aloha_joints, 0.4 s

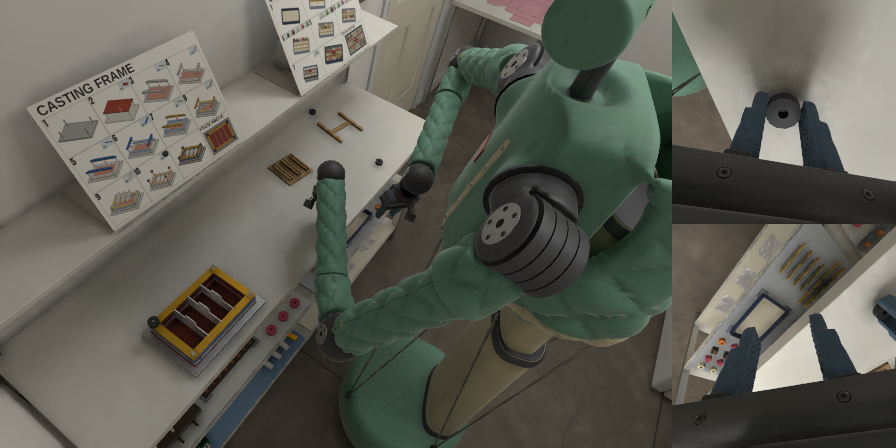R joints 26 63 -90 144 9 -86 -41, 306 -241 933, 28 -8 -96, 76 63 17, 45. L joints 26 5 -69 96 26 -100 -61, 498 -212 849, 0 0 -100, 74 -67 0, 29. Torso joints 941. Base. Camera 308 741 2027, 10 -62 -78, -95 -29 12
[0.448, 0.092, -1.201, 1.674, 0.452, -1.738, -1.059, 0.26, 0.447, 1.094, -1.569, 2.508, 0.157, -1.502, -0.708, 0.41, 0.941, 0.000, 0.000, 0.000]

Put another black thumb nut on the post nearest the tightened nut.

[0.374, 0.156, -1.052, 1.791, 0.413, -1.824, -0.798, 0.00, 0.446, 1.093, -1.570, 2.507, 0.156, -1.502, -0.707, 0.41, 0.942, 0.000, 0.000, 0.000]
